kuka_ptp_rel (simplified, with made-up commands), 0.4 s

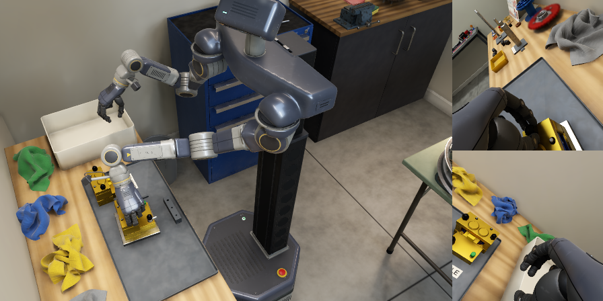R joints 82 44 -58 115 47 -93 3, 431 -368 237, 0 0 -100, 100 0 0, 29, tips 15 25 124, 24 69 125, 6 68 125, -10 40 66, -21 39 59. L joints -52 58 50 47 -76 -103 103, 526 35 116, 0 -1 -100, 1 -100 1, 10, tips 17 -34 124, 23 -58 125, 7 -59 125, -10 -40 64, -21 -39 57. Torso joints 646. Base. Camera 638 915 1272, -34 -62 -71, -88 48 0

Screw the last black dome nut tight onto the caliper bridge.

R: PTP_REL {A1 -0.14, A2 0.06, A3 -0.01, A4 -0.23, A5 -0.04, A6 0.10, A7 -0.02}
R: GRIP(29.0)
L: PTP_REL {A1 -10.27, A2 -17.12, A3 -1.43, A4 28.84, A5 17.55, A6 19.56, A7 -49.74}
L: GRIP(0.0)
L: SET_thumb({thumb_x 0.0, thumb_y -2.8, thumb_z -0.6})
L: SET_index({index_x -0.2, index_y 2.7, index_z -0.4})
L: SET_middle({middle_x -0.7, middle_y 1.5, middle_z 0.1})
L: SET_ring({ring_x 0.2, ring_y -0.2, ring_z -4.2})
L: SET_little({little_x -0.2, little_y -0.1, little_z -2.6})
